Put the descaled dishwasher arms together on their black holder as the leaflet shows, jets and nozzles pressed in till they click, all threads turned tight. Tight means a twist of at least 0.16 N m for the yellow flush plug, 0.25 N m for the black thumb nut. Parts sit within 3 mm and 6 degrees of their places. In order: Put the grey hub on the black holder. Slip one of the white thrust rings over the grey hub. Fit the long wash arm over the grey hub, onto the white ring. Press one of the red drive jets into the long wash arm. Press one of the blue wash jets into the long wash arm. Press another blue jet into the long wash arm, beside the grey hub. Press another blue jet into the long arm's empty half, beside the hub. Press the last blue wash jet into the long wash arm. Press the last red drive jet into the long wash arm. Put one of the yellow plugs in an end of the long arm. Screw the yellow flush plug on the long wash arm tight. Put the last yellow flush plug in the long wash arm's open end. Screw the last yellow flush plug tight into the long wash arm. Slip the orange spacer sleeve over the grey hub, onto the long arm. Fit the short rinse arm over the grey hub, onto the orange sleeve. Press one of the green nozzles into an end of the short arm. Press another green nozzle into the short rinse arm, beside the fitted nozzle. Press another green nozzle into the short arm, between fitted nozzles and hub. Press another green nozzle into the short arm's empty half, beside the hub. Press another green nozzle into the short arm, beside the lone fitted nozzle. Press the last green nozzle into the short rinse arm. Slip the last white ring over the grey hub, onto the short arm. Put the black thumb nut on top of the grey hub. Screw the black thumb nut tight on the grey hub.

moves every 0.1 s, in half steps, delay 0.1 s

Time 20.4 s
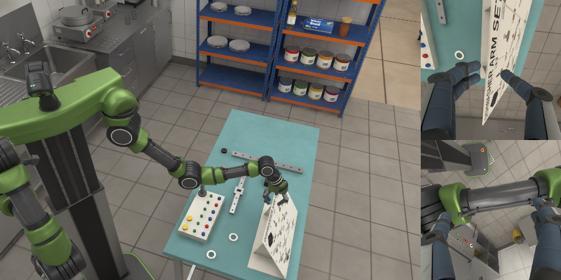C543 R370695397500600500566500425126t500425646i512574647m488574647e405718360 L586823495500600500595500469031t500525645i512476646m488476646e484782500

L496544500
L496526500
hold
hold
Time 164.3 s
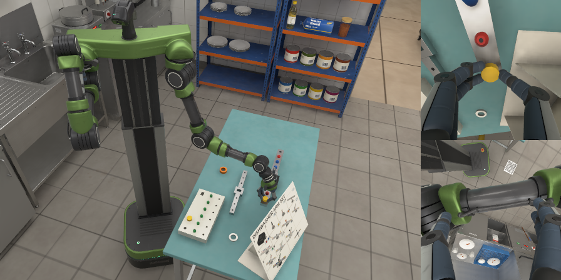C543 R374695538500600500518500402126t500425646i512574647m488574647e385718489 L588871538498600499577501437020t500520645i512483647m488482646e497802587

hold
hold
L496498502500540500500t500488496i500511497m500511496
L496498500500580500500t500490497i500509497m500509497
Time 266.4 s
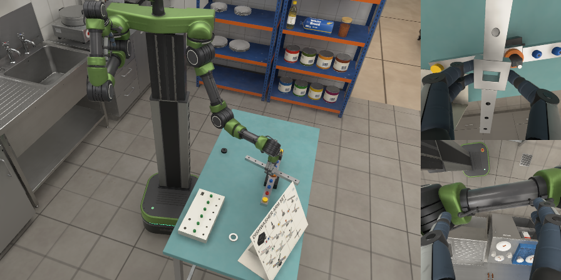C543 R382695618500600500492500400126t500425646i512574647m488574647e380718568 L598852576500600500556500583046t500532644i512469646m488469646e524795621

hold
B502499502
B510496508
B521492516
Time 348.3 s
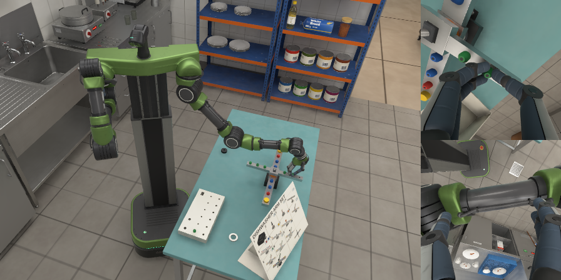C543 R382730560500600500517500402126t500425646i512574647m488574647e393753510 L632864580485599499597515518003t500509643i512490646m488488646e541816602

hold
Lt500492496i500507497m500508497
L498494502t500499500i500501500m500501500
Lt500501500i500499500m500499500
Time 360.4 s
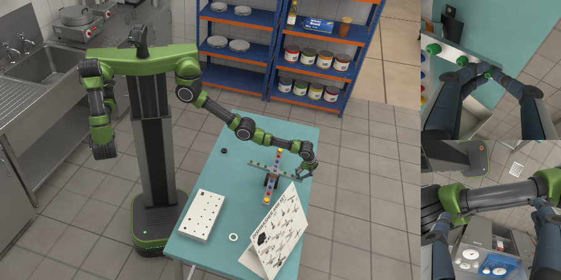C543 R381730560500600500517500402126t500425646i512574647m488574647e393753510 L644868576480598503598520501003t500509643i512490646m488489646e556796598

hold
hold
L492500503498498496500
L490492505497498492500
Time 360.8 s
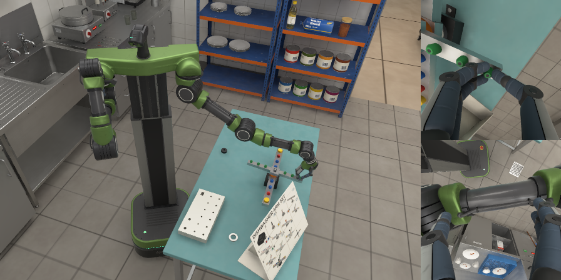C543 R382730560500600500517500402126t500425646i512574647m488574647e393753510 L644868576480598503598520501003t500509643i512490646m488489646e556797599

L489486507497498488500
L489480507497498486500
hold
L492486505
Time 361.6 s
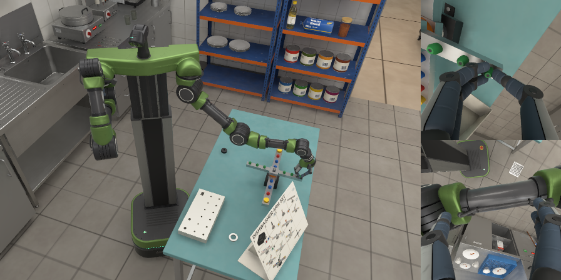C543 R382730560500600500517500402126t500425646i512574647m488574647e393753510 L643865577487599501599513502003t500510644i512490646m488489647e549807601

hold
hold
Lt500492497i500506498m500507497
Lt500499500i500500501m500501500
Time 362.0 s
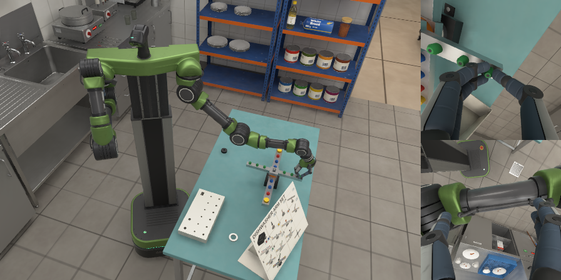C543 R382730560500600500517501402126t500425646i512574647m488574647e393753510 L643865577487599501599513502003t500510644i512490646m488489647e549807601

L498496502t500501500i500499500m500499500
L496494502t500503500i500498500m500497500
L496488502t500503499i500496499m500496499
L496482502t500507500i500493499m500492499
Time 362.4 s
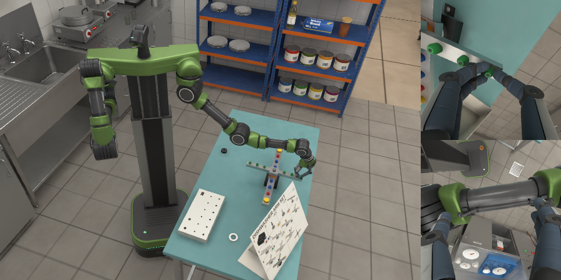C543 R382730560500600500517500402126t500425646i512574647m488574647e393753510 L643865577487599501599513502007t500512644i512488647m488488647e549807601

L498478500t500509501i500493500m500492500
L498476500t500509502m500495501
Lt500503501m500499500
hold
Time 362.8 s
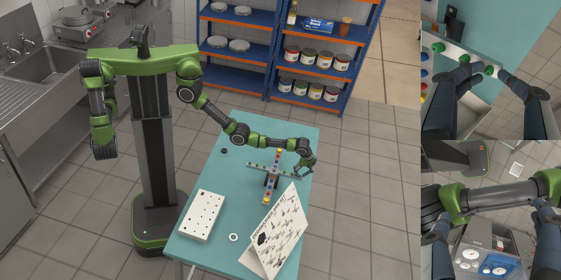C543 R382730560500600500517500402126t500425646i512574647m488574647e393753510 L643862577487599501599513502023t500521645i512481646m488480647e549807601

Lm500501500
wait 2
Lt500502501i500497501m500498501
Lt500515505i500485504m500485504
Lt500533505i500470504m500470504
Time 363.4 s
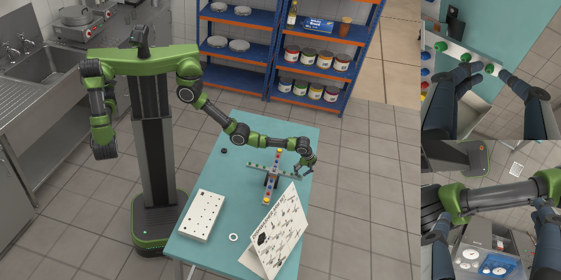C543 R382730560500600500517500402126t500425646i512574647m488574647e393753510 L643861577487599501599513502024t500521645i512480647m488480647e549807600

Lt500544500i500456500m500455500
Lt500539496i500464497m500464497
Lm500475495
Lt500510497i500471495
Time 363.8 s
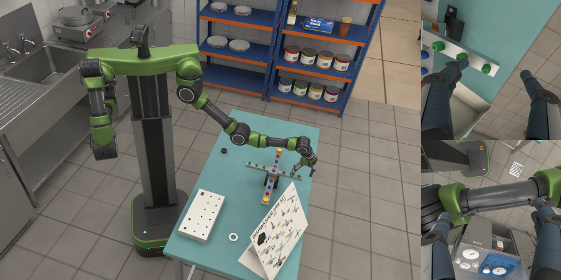C543 R382730560500600500517501402126t500425646i512574647m488574647e393753510 L643860577488599501599512502101t500565649i512455651m488438650e549806600

Li500467492m500494498
hold
Li500495498
L488498497498502498500t500492500i500511501m500508500
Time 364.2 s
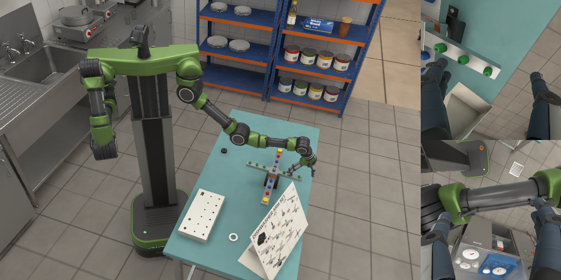C543 R382730560500600500517500402126t500425646i512574647m488574647e392753510 L642861577487599501599513502126t500575646i512423645m488427647e549807600

L471502486498504498500t500488500i500516502m500512500
L439508469498508498500t500489500i500514501m500511500
L403512450498512496500t500490499i500512500m500511499
L374516435498514496500t500490500i500512500m500511500
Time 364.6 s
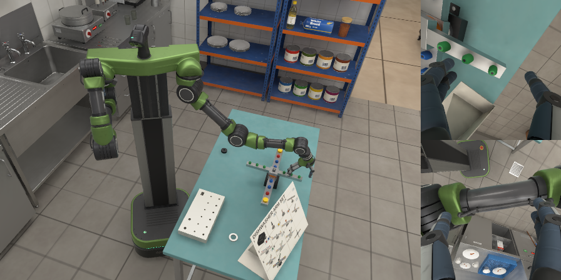C543 R382730560500600500517501402126t500425646i512574647m488574647e393753510 L639862575488599500599512500109t500564646i512437647m488438647e545811600

L357518428498516496500t500489500i500512500m500511500
L353518424498518496500t500489500i500512500m500512499
L353520424498518498500t500489498i500512495m500512495
L353520424498518498500t500489493i500512490m500512490
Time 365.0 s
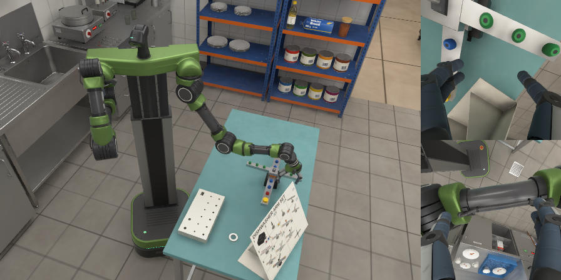C543 R382730560500600501517501402126t500425646i512574647m488574647e393753510 L618864564491600500599509491082t500551646i512451647m488451647e528825599

L353522424498518498500t500490489i500506493m500506493
L353520420498516496500t500495493i500504494m500504494
L356520416500512496500t500499500i500501500m500501500
L365520405500504496500t500494500i500506498m500505498
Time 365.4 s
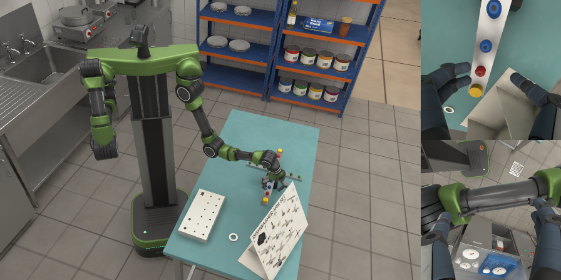C543 R382730560500600500517501402126t500425646i512574647m488574647e393753510 L595868551493600500598507482058t500538637i512463638m488463638e511834600

L378520392500492498500t500497499i500501500m500501500
L389522381500482498500t500493497i500504499m500504499
L397522374500474498500t500490496i500506498m500507498
L400522370500472496500t500503498i500498499m500498499
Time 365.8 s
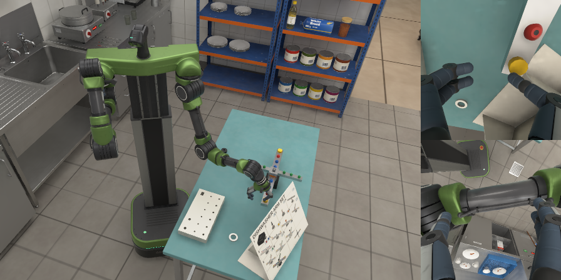C543 R382730560500600500517500402126t500425646i512574647m488574647e393753510 L575872535495600500598505483051t500534636i512466637m488466637e502836598

L400520370500470496500
L400518368499470494500
L398518368499470494500
L401522372500472496500
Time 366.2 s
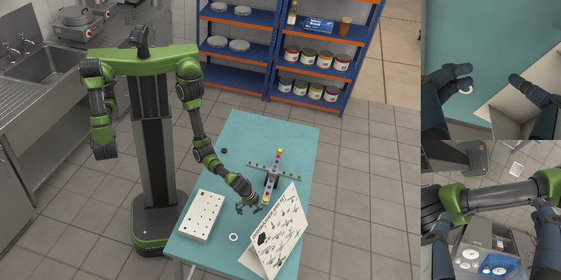C543 R382730560500600500517501402126t500425646i512574647m488574647e393753510 L559875514497600500600503499053t500536634i512465636m488465636e499833587

L407526380500472496500i500499500
L423528402500478498500
L446528432500484498500
L469522463
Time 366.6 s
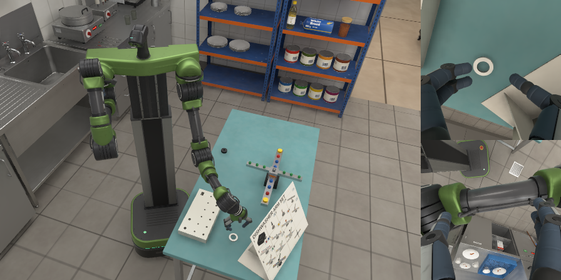C543 R382730560500600500517500402126t500425646i512574647m488574647e393753510 L545880494500600500599500515055t500537634i512464636m488464636e497827573

L485514485
hold
hold
hold
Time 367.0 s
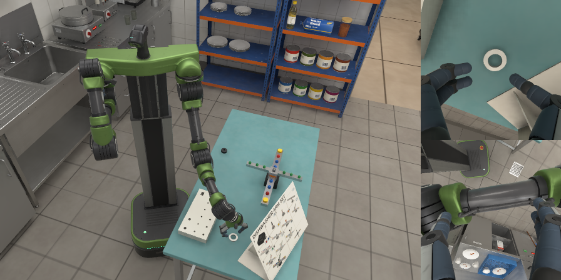C543 R382730560500600500517500402126t500425646i512574647m488574647e393753510 L541883489501600500598499518055t500537634i512464636m488464636e496824568

hold
hold
hold
L500498502
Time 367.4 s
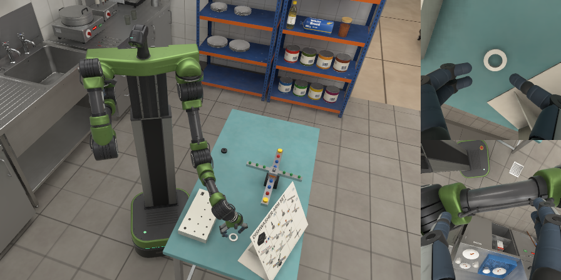C543 R382730560500600500517501402126t500425646i512574647m488574647e393753510 L541883489500600500598500518055t500537634i512464636m488464636e496824568

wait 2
L505512506
L507530509
L507552513
L507562513
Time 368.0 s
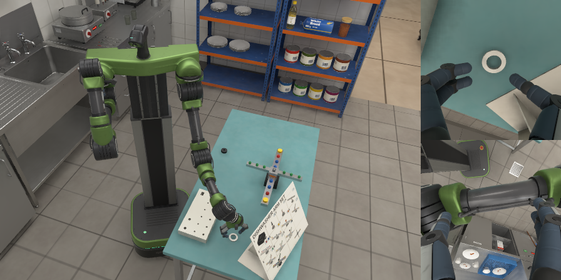C543 R382730560500600500517500402126t500425646i512574647m488574647e393753510 L541886489500600500598500518055t500537634i512464636m488464636e496824568

L505556512
L503540508
L500522504
hold
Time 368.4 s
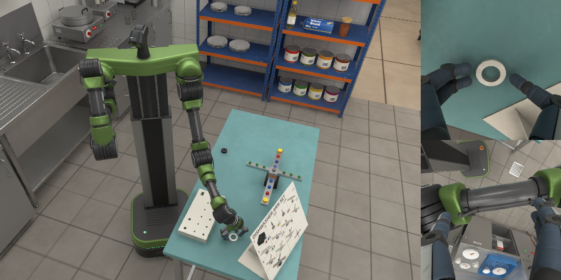C543 R382730560500600500517500402126t500425646i512574647m488574647e393753510 L542894491500600500598500518055t500537634i512464636m488464636e497824569

hold
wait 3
L498500502
L498502502
L498504502
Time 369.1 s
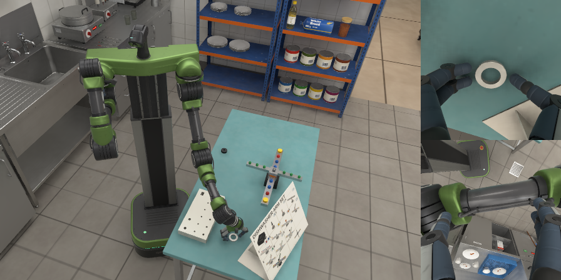C543 R382730560500600500517500402126t500425646i512574647m488574647e393753510 L542895491500600500598500518055t500537634i512464636m488464636e497824569

Lt500495495i500505495m500505495
hold
L500502502t500495496i500505496m500504496
Lt500496499i500504499m500504499
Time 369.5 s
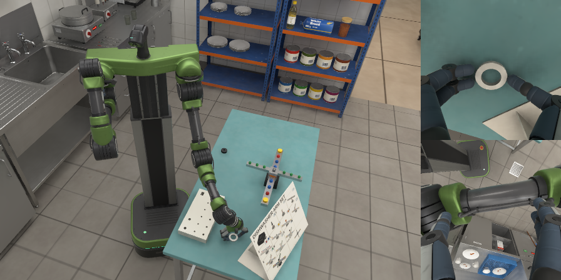C543 R382730560500600500517500402126t500425646i512574647m488574647e393753510 L542896491500600500598500518046t500532630i512469631m488469631e497824568

Lt500495500i500505500m500505500
Lt500495500i500505500m500505500
L498500502t500499500i500501500m500501500
L498502502t500498499i500501499m500502499
L498504502t500496498i500502498m500503498
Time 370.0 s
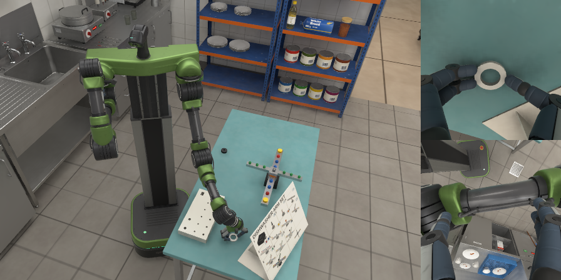C543 R382730560500600500517500402126t500425646i512574647m488574647e393753510 L542896491500600500598500518040t500529630i512472631m488472631e497824568

L498506502
Li500503499m500503499
L498506502
L498504502
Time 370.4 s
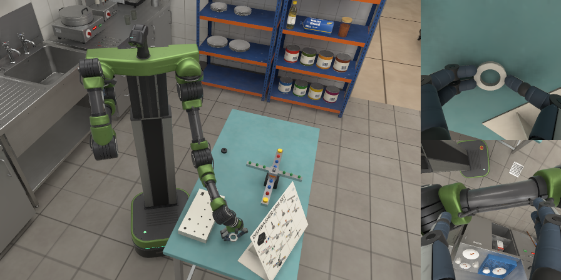C543 R382730560500600500517500402126t500425646i512574647m488574647e393753510 L543897491501600500598499518039t500528629i512472630m488472630e497824568

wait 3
L498498502
L498492504
L498486504
L498478504
L500462502
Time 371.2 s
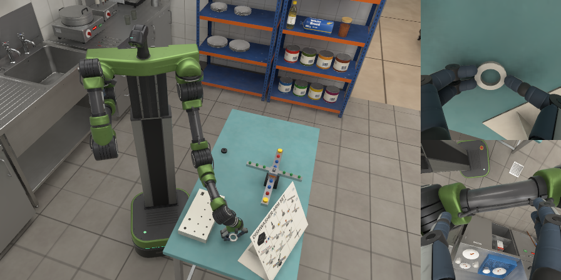C543 R382730560500600501517501402126t500425646i512574647m488574647e393753510 L542896491501600500598500518037t500527628i512474630m488473630e497824568

L500440502t500498500i500502500m500502500
L500404502
L498372502
L498348502t500497499m500503499
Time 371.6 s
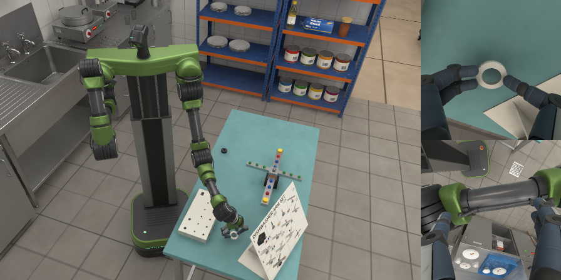C543 R382730560500600500517501402126t500425646i512574647m488574647e393753510 L543888491501600500598500518034t500526629i512475630m488474630e496825570

L501342506
L512360525502498502500i500502499
L528386550
L551428584502494502500
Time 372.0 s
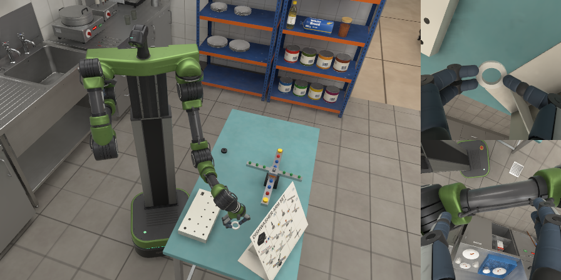C543 R382730560500600500517501402126t500425646i512574647m488574647e393753510 L543864491501600499598500518034t500526629i512475630m488474630e497824569

L572462614500494500500
L584486633500492500500
L589494641500492500500
L589498643502492500500
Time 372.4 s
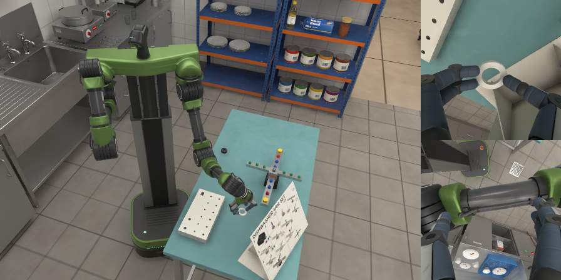C543 R382730560500600501517501402126t500425646i512574647m488574647e393753510 L553855507500600499598500521033t500526629i512477629m488474630e500828577

L589498643502494500500
L587498643502494500500i500500501
L587498643502492500500t500498500m500502500
L587498645502492500500
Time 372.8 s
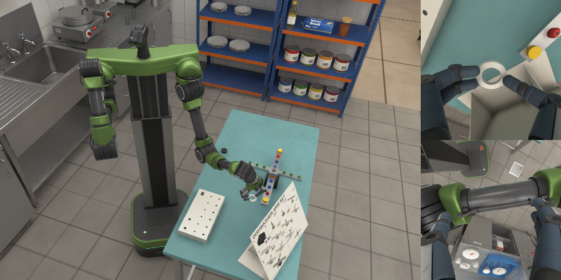C543 R382730560500600500517501402126t500425646i512574647m488574647e393753510 L568855529500600499597501525033t500526629i512477629m488474630e503833589

L589498645500492500500
L589498645500492498500m500503499
L589498643500492498500
L587498643502492498500
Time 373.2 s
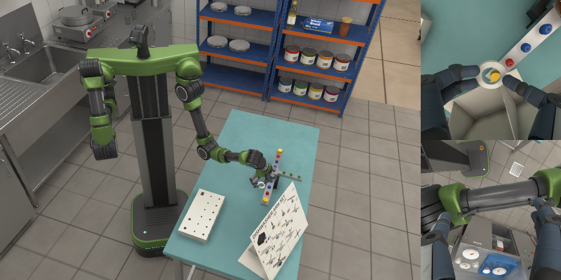C543 R382730560500600500517501402126t500425646i512574647m488574647e393753510 L582855552499600500596501529033t500525629i512476630m488474631e506835598

L587498643502492500500
L584502637
L579504628502494500500
L561510601
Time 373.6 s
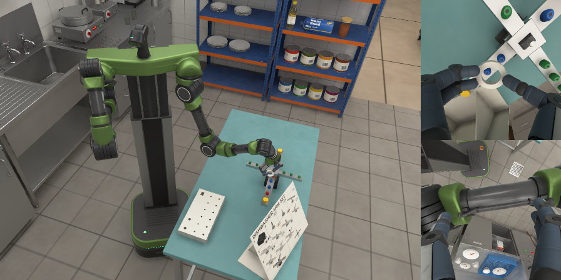C543 R382730560500600500517501402126t500425646i512574647m488574647e393753510 L597855574499600500594501533033t500525629i512477630m488474631e511835605

L540512569500496498500
L519510536t500497499i500501500m500504499
Lt500498499m500503499
hold
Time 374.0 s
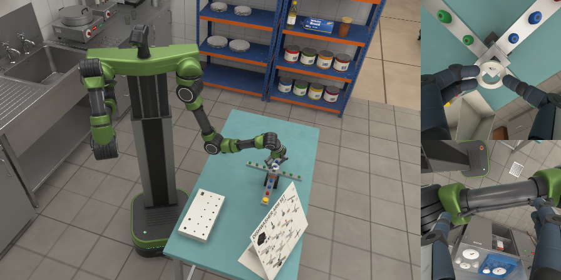C543 R382730560500600500517500402126t500425646i512574647m488574647e393753510 L605857588499600500594501535033t500525629i512477630m488474631e514834608

L498498504
hold
hold
hold
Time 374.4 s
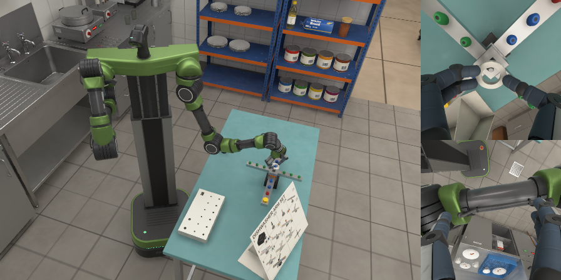C543 R382730560500600501517501402126t500425646i512574647m488574647e393753510 L606858588499600500594501535033t500525629i512477630m488474631e514834609

L496498502502500500500
L496502500504500502500
L496508500508500503500
L496510502510500503500
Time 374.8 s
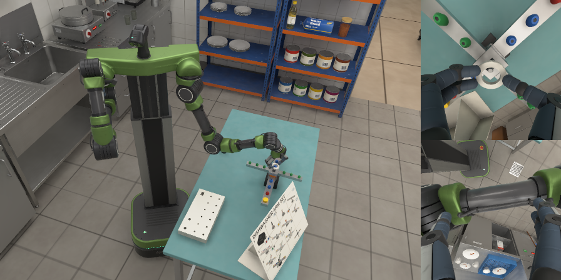C543 R382730560500600500517500402126t500425646i512574647m488574647e393753510 L605858588499600501594500535033t500525629i512477630m488474631e514834608

L496512502510500503500
L496514502
L496514500504500502500
L496514502
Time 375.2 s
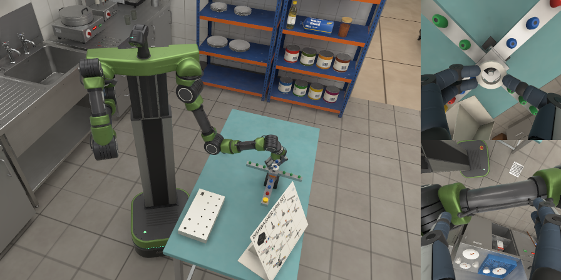C543 R382730560500600500517501402126t500425646i512574647m488574647e393753510 L605860589497600506593500535033t500525629i512477630m488474631e514834608

L496514502
L496514502
L498514502
L498512502
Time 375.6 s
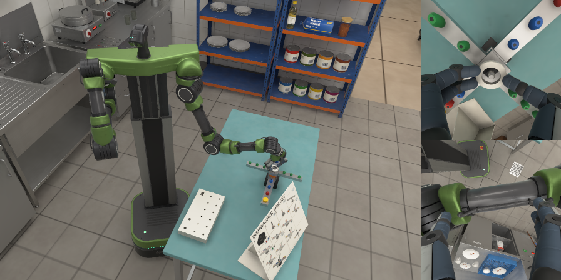C543 R382730560500600500517500402126t500425646i512574647m488574647e393753510 L605863589497600507593500536033t500525629i512477630m488474631e514834608

L498512502
L498512502
L498510502
hold
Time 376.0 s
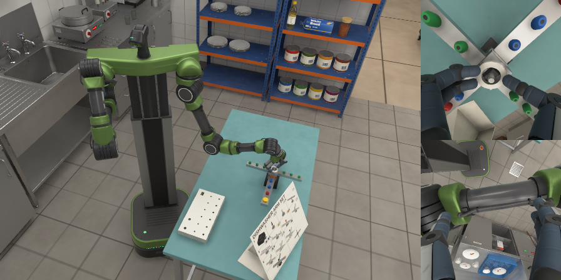C543 R382730560500600500517500402126t500425646i512574647m488574647e393753510 L605865589497600507593501536033t500525629i512477630m488474631e513835608

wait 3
Lt500499500m500501500
L498496500t500501500i500499500m500499500
L498492500t500502500i500497500m500498500
L498484500t500504500i500496500m500496500
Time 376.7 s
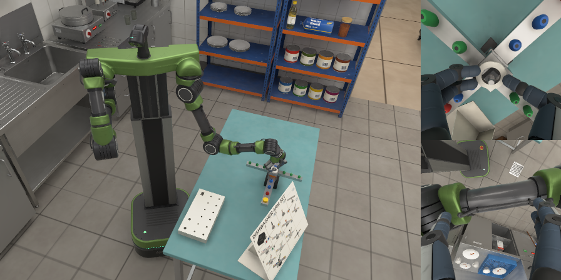C543 R382730560500600500517500402126t500425646i512574647m488574647e393753510 L605866589497600507593500536033t500525629i512477630m488474631e513835608

L498476502t500511505i500488505m500490506
L498466502i500489506m500492505
L498460502t500507504
L496468502
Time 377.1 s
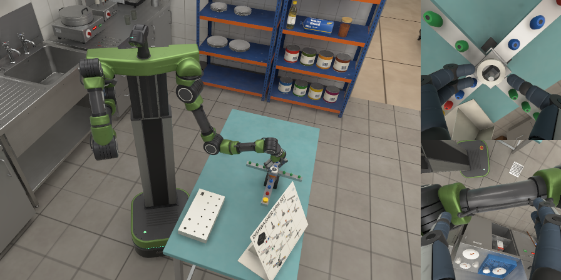C543 R382730560500600500517501402126t500425646i512574647m488574647e393753510 L605863589497600507593500536051t500535633i512467634m488465635e514834608

hold
hold
hold
hold
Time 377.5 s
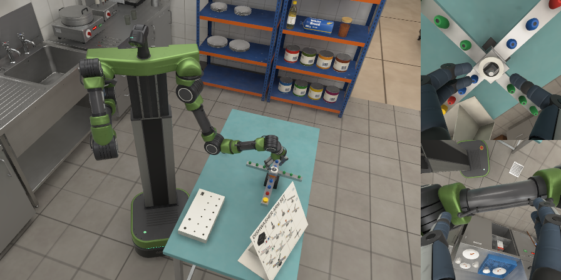C543 R382730560500600500517500402126t500425646i512574647m488574647e393753510 L605859589497600507593500535056t500537634i512464636m488464636e514834607

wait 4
Lt500502502i500498501m500498501
Lt500511508i500489507m500490507
Lt500524511i500476511m500476511
Lt500528509i500473509m500473509
Lt500523504i500478504m500477504
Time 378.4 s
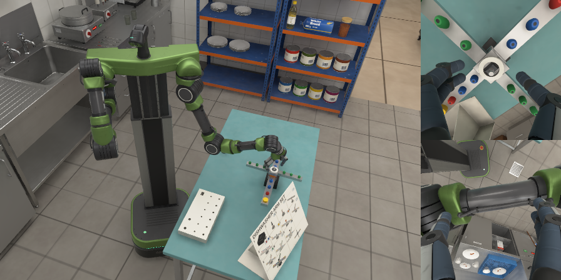C543 R382730560500600500517500402126t500425646i512574647m488574647e393753510 L605859589497600507593500536091t500555644i512446646m488446645e515834607

Lm500488501
Lt500508499i500492499m500492499
Lt500504499
hold
R496496502 L496494500
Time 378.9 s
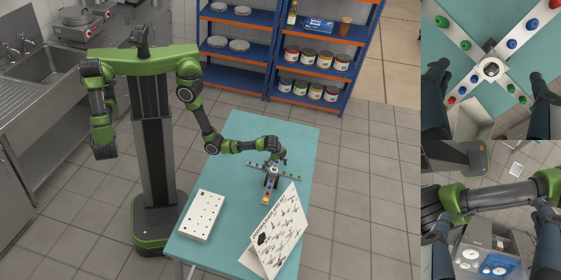C543 R382730560500600500517500402126t500425646i512574647m488574647e393753510 L605859589497600507593500536126t500575646i512427647m488427647e514834607

R496488502e500490500 L496484500e500486498
R496472502e500476500 L496470502e500472498
R496456502e500458500 L498452502e502456500
R496440504e500444500 L498438502e504448498
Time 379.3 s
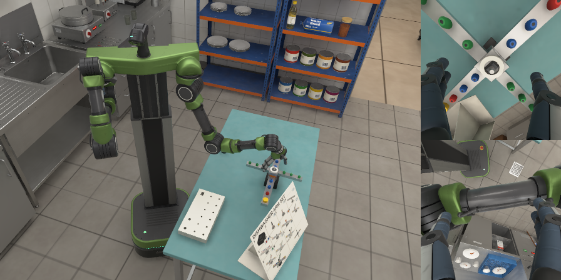C543 R382727560500600500517501402126t500425646i512574647m488574647e393751510 L605857588497600507593500536126t500575645i512427647m488426646e514832607

R496436504e500440500 L498434502e504444498
R496436504e500438500 L498434502e504442498
R496440502e500444500 L498438502e502442498
R496442502e500446500 L498440502e502442498
